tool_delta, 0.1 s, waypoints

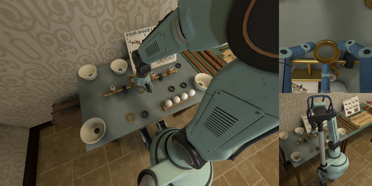R 12 519 307, -1 100 -1, -100 -1 8, 52, tips 0 -32 146, 30 17 146, -30 18 146. Base. Head -22 62. Camera 625, 0 88 47, 100 0 0

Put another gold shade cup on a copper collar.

R414454476503500501486t500509498i488495497m511494497 B500500500 E502499
